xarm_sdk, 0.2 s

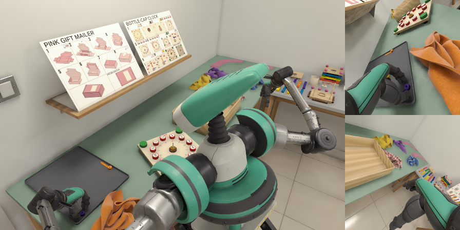R 223 -587 206, 1 2 -100, 65 -76 -1, 96, tips 15 -12 123, 21 106 124, 4 106 125, -13 107 122, -28 104 102. L 398 409 26, 0 -2 -100, -52 86 -2, 26, tips 15 -26 124, 23 -67 126, 6 -67 125, -10 -40 66, -22 -39 59. Base. Camera -239 528 824, 61 -57 -55, -68 -73 1
right.set_servo_cartesian([223.4, -587.2, 206.4, -179.6, -1.1, 40.5])
right.set_gripper_position(850)
right.move_thumb(15.0, -12.0, 123.1)
right.move_index(21.1, 105.7, 124.2)
right.move_middle(4.0, 106.3, 125.3)
right.move_ring(-12.5, 106.7, 121.6)
right.move_little(-28.1, 104.4, 102.2)
left.set_servo_cartesian([397.6, 408.7, 25.9, -179.0, -0.6, -149.0])
left.set_gripper_position(230)
left.move_thumb(15.3, -25.7, 124.4)
left.move_index(23.4, -66.7, 125.5)
left.move_middle(6.2, -66.8, 125.4)
left.move_ring(-10.1, -40.1, 65.7)
left.move_little(-21.8, -39.5, 59.2)
base.move(0.0, 0.0, 0.0)

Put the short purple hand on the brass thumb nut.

right.set_servo_cartesian([223.4, -587.4, 206.5, -179.6, -1.1, 40.5])
right.move_thumb(14.9, -12.0, 123.1)
left.set_servo_cartesian([397.7, 408.6, 20.1, -179.0, -0.5, -149.0])
left.set_gripper_position(171)
left.move_thumb(15.2, -29.5, 123.9)
left.move_index(23.4, -64.6, 125.0)
left.move_middle(6.2, -65.0, 124.9)
left.move_little(-21.5, -39.5, 59.2)
